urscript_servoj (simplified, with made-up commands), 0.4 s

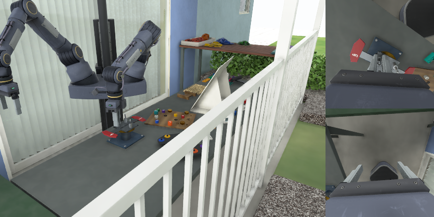R joints 20 32 -6 86 -18 56 29, 480 -422 159, 0 0 -100, -69 -73 0, 103. L joints -6 64 21 70 -44 62 -69, 570 33 92, 0 0 -100, -93 37 0, 13. Torso joints 536. Base. Camera 1619 34 597, -90 18 -39, 20 98 0
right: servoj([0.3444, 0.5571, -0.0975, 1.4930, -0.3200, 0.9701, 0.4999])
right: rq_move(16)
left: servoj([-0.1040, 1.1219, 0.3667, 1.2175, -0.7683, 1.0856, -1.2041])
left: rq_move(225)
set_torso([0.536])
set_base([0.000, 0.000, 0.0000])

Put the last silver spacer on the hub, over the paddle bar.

right: servoj([0.3442, 0.5557, -0.0975, 1.4934, -0.3199, 0.9710, 0.4998])
left: servoj([-0.1041, 1.1226, 0.3659, 1.2152, -0.7672, 1.0882, -1.2058])
left: rq_move(201)
set_base([0.000, 0.000, -0.0003])
